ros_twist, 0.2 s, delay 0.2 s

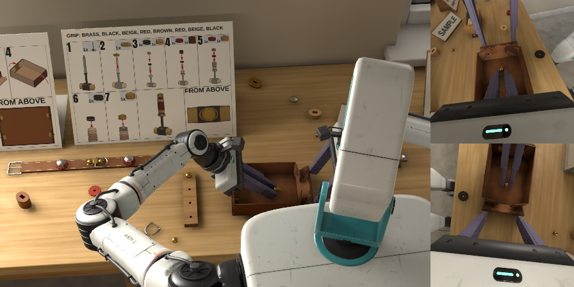R 470 -85 34, 5 36 -93, 99 -12 1, 84. L 484 24 20, -8 -71 -70, -99 12 0, 13. Base. Camera -490 271 1407, 63 -7 -77, -14 -99 -2

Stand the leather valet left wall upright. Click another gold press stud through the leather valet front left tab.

right_twist: {linear: {x: 0.009, y: 0.062, z: 0.035}, angular: {x: 0.34, y: -0.07, z: 0.00}}
right_gripper: {position: 0.084}
left_twist: {linear: {x: 0.000, y: 0.000, z: 0.000}, angular: {x: 0.00, y: 0.00, z: 0.00}}
left_gripper: {position: 0.000}
cmd_vel: {linear: {x: 0.000, y: 0.000}, angular: {z: 0.00}}
